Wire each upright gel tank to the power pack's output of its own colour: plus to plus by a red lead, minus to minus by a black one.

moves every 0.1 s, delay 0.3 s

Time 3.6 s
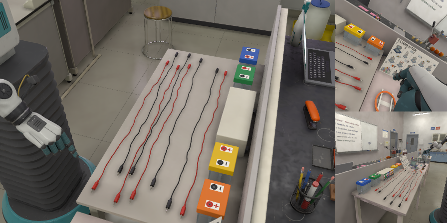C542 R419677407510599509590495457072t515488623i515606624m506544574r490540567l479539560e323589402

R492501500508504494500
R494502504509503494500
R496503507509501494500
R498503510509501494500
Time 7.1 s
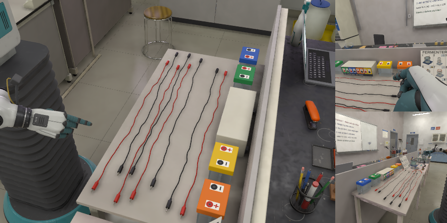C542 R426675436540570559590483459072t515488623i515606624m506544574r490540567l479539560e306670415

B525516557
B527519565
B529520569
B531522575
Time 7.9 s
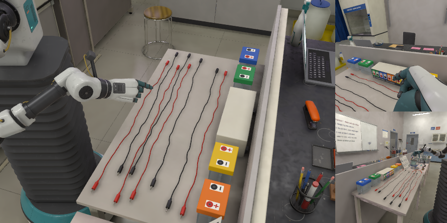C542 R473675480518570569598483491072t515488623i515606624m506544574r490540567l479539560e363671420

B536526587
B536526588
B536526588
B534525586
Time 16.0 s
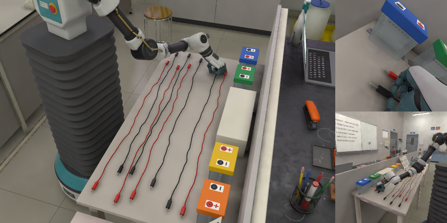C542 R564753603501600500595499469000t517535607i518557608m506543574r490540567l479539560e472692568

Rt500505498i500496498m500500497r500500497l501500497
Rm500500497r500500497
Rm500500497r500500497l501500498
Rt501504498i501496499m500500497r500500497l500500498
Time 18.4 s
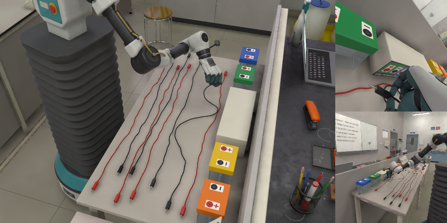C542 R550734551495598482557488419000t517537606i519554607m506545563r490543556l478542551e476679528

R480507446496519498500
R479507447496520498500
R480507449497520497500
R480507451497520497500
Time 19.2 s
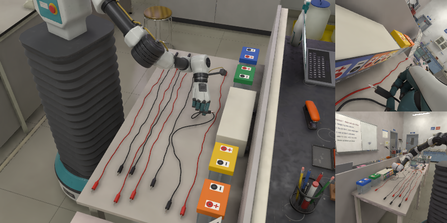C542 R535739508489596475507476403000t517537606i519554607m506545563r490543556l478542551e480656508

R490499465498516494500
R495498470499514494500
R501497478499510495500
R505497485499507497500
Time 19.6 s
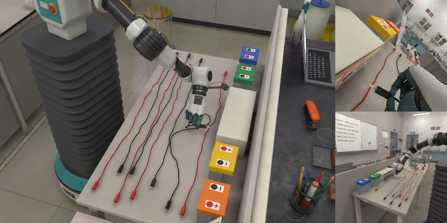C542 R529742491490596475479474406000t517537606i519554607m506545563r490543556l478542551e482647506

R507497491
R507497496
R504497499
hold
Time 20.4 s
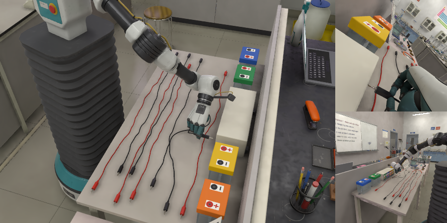C542 R531742479492597476462474411000t517537606i519554607m506545563r490543556l478542551e481650506

R499497502
hold
hold
R498496502
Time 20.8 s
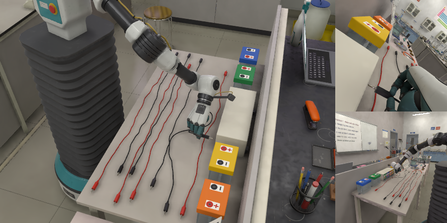C542 R531742479492597475462474411000t517537606i519554608m506545563r490543556l478542551e481650506

hold
hold
R499497501
R501497501
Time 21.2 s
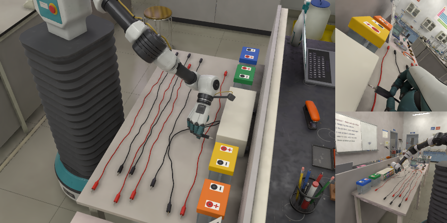C542 R531742480492597476462474411000t517537606i519554608m506545563r490543556l478542551e481650506

R502497501
R503497501
R503497501
R504497501
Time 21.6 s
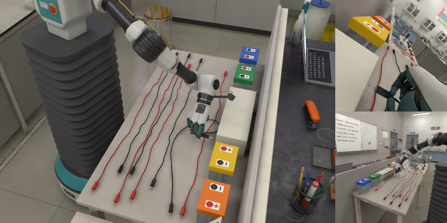C542 R531742480492597475462474411000t517537606i519554608m506545563r490543556l478542551e481650506

R504497500
R504497500
R504497499
R504497500
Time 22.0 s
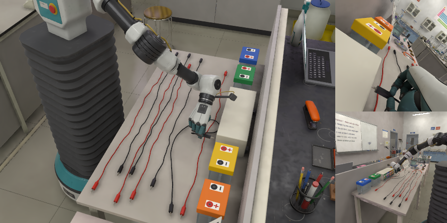C542 R533742480492597476462474411000t517537606i519554608m506545563r490543556l478542551e481652507

R503497500
R502497500
hold
R500497501
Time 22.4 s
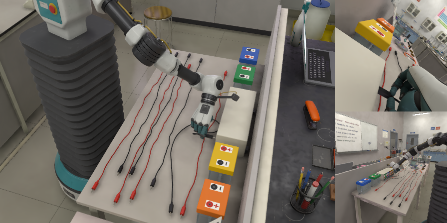C542 R535742479492597476462474411000t517537606i519554608m506545563r490543556l478542551e481655509

hold
hold
R502497501t501507497i501494497
R505496500t502511494i502490494m500500501r500500501
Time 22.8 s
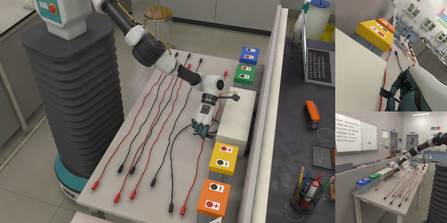C542 R536742479492597475462474411000t517537606i519554608m506545563r490543556l478542551e480656509

R508496499t502512494i502488493
R510496498
R509497498m500501499
R511495498t503511494r500500499
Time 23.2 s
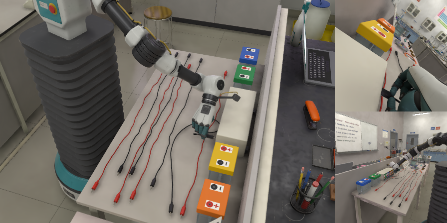C542 R536742479492597476462475411000t516538606i519554608m506545563r490543556l478542551e480657510

R513495499i501487492
R514495499
R514495499
hold
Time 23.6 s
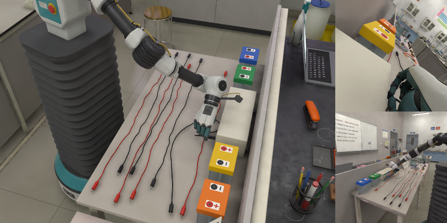C542 R538742478491597476462474411000t515539605i520555609m506545563r490543556l478542551e481661513

hold
hold
hold
R506495500
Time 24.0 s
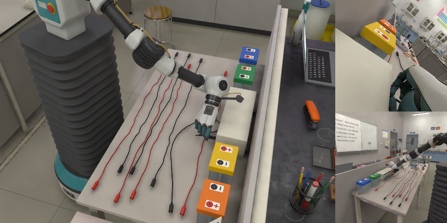C542 R539742478492597476461474411000t515539605i519555609m506545562r490543556l478542551e481664516

R503495501
R499496502
R497496503
R497496503
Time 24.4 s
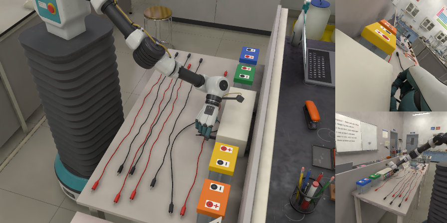C542 R539742478492597475461474411000t515539605i519555609m506545562r490543556l478542551e481664516

R497496503500500500500
hold
hold
hold
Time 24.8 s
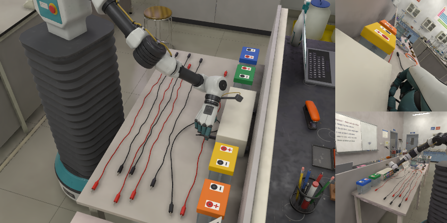C542 R539742478493597475462474411000t517539606i520554609m506545562r490543556l478542551e481659512

R499496501t501510494i501489492m500499501r500500501l500500501
R500496501t501502498i500498496m500499505r500499504
R500494502t500494502i499507499m500499508r500498508l501498504
R500492503t500491501i498511500m500501507r500499505l501497507
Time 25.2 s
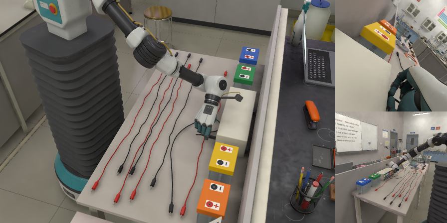C542 R538742478492597475462474411000t517539606i520554609m506545562r490543556l478542551e481659511

R498488507500499500500t500490502i498511501m500500506l501498506
R496487512501498501500t500495500i498505501m500499504r500500502
R493489523502494503500i499501500l500500502
R490493532503491505500t500500499r500500502
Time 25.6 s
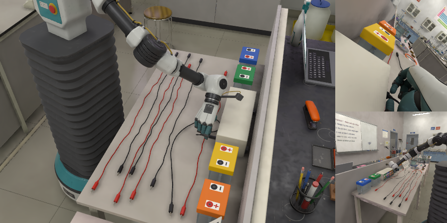C542 R539740478492597475462474411007t517532607i519563608m506545571r490541563l479539557e481658511

R488499542504487507500r500500502
R489504549505485508500r500499501
R489507554506483508500r500499501
R491506555507482508500
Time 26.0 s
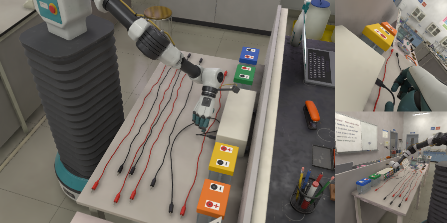C542 R536738488490597477472475407011t517529607i517566608m506543574r490541565l478539559e484648508

R492503556507481506500
R494500558507481504500
R495496558507482503500
R497493559508482502500
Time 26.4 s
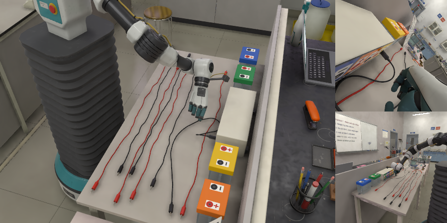C542 R532741509484597482497481402011t517529606i517565608m506543574r490540566l478539560e483651508

R499490559509481500500
R501488558509481499500
R504486557509482498500
R507484557509482497500
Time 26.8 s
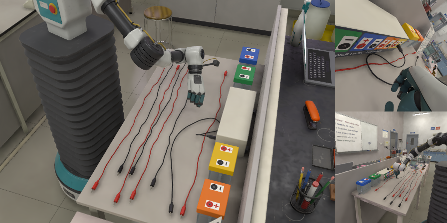C542 R530740532485598488522491403011t517529606i517565608m506543574r490540566l478539560e478660510

R510482555509482495500
R514481555509482494500
R519482553508482494500
R524484551507482494500
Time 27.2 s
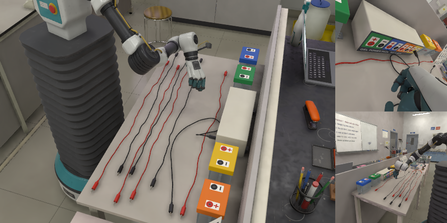C542 R532734554490599496546502411011t517529606i517565608m506543574r490540566l478539560e475670515

R530488547505482494500
R536492544504481494500
R540500539502480495500
R543507534500480496500
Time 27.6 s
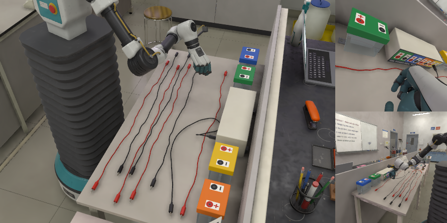C542 R540728575497600505566506425011t517529606i517565608m506543574r490540566l478539560e473681527

R544515529498480497500
R542521523496481498500
R536528516495483499500
R530532511496486500500
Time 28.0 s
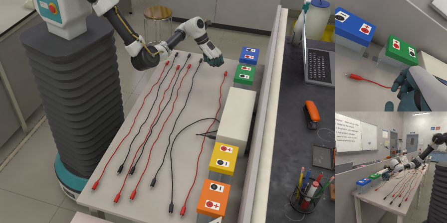C542 R556729590501600507584503446011t517529606i517565608m506543574r490540566l478539560e474687544

R521532506497490500500
R514528502498493499500
R506521499
R502513498
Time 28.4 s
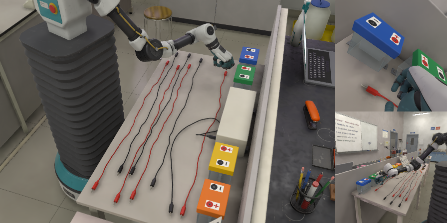C542 R570740597500600501594501466011t517529606i517565608m506543574r490540566l478539560e478688560

R499506498500500500500
hold
hold
hold
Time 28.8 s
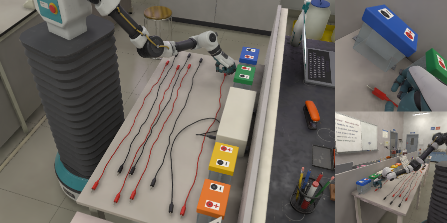C542 R573748597500600500595500470011t517529606i517565608m506543574r490540566l478539560e478688566

hold
R499498499
R500499498
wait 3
R499503501t500505500i501495500
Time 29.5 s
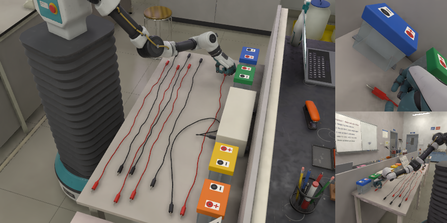C542 R573748596500600500595500470011t517529606i517565608m506543574r490540566l478539560e479687566

R500508502
R500511502i500495500
R499509500i500495500
R498506500t500501500i500495500
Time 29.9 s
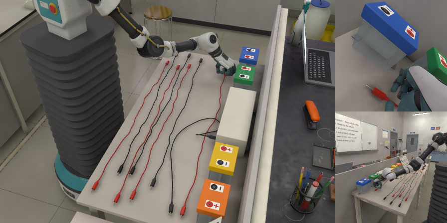C542 R574750596500600500595500470007t517531606i518563608m506543574r490540566l478539560e479687566

R498502500t500502500i501495500
R498501500501501500500t500503500i501495500
Rt500503500i500495500
Rt500500499i500499499
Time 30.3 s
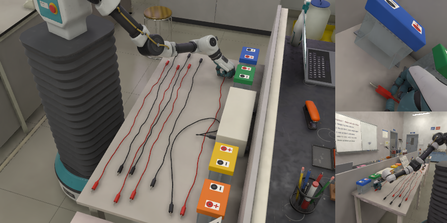C542 R574753597500600500595500470001t517534606i518557608m507543574r490540566l478539560e479687569

Rt501502498i501497498m500500498r500500498l501500498
Rt501504497i501496497m500500497r500500497
Rm500500497r500500497l501500497
Rt500505498i500496498m500500497r500500497
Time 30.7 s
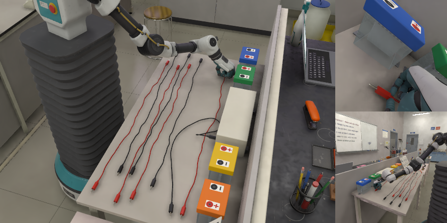C542 R574753597500600500595500469000t517535606i519555608m507543574r490540566l478539559e479687569

Ri501495498m500500497r500500497l501500497
R498499500m500500497r500500497
Rm500500497r500500497l500500498
Rm500500497r500500497l500500498
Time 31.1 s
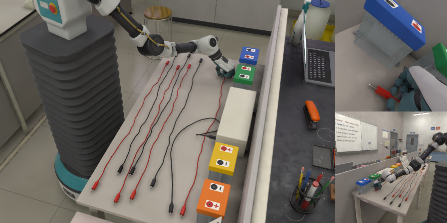C542 R574753597500600500595500469000t517536605i519554607m507544570r490540562l479539556e479687569

hold
Rm500500497r499501498l500501498
R498498500
R498496500
R498491499t501505498m500501499r500502499l500501499
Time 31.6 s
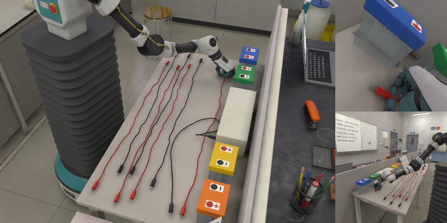C542 R574753597500600500595500469000t517536606i520554607m507544566r491540558l479539553e479687569

R498483497
R497473495501501499500
R495464494502502498500
R492455497504505497500
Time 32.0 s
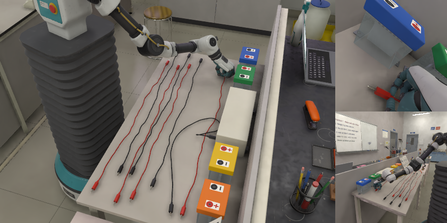C542 R574752597500600500595500469000t517536606i520553607m507544563r490541557l479540551e479687568

R488449501506508495500
R484446504508510495500
R479446504509512494500
R473449502509514495500
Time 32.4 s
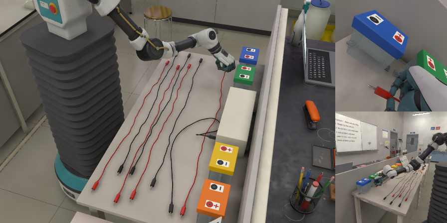C542 R572740595502600503594499466000t517536606i520553607m507545563r490542556l478541551e478688559

R466455498510515497500
R462465492509516499500
R459476484507517501500
R459489477505519504500
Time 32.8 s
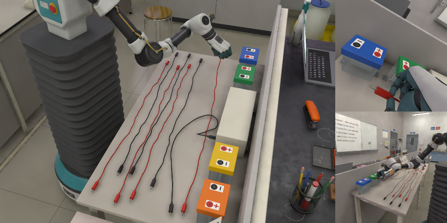C542 R565720596512598513587496452000t517536606i520553607m507545563r490542556l478541551e478686548

R462502471502519506500
R468513467499518508500
R473521462497518509500
R479526459495518509500
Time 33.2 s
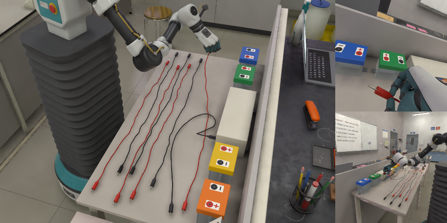C542 R550710591515597521574502433000t517536606i520553607m507545563r490542556l478541551e477682534

R483528456494518509500
R486528455493518508500
R489527454493517507500
R490526451492517507500
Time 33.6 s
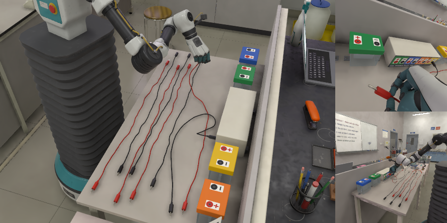C542 R539717576510598515555507417000t517536606i520553607m507545563r490542556l478541551e477673521

R492524450492517506500
R493521449492517505500
R493519448492517504500
R493516447492518503500
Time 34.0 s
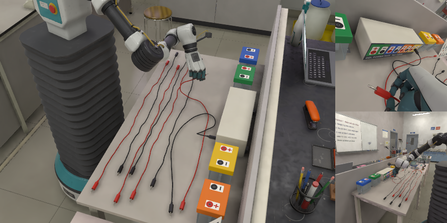C542 R534729557502600504533503406000t517536606i520553607m507545563r490542556l478541551e479664514

R494514446492518502500
R495510445492518501500
R494507445492518500500
R494504444491518499500
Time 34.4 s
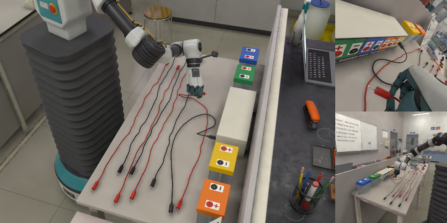C542 R532738536496600494510494401000t517536606i520553607m507545563r490542556l478541551e480658510

R494501445492517498500
R497499447492516498500
R501497453493514498500
R504497462495512498500
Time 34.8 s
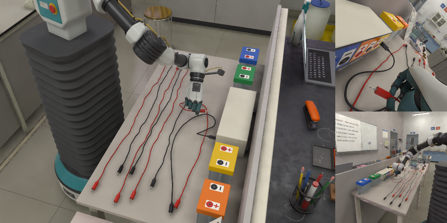C542 R530742513493599484486483402000t517536606i520553607m507545563r490542556l478541551e482652508

R508497472496508498500
R509497483497504499500
R508497493
R506497498
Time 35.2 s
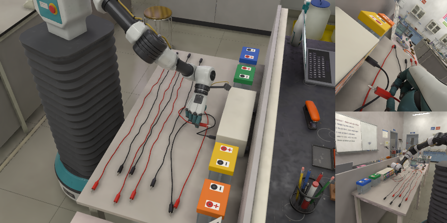C542 R530742494492597477466476409000t517536606i520553607m507545563r490542556l478541551e482651507

R503497500500500499500
hold
hold
hold
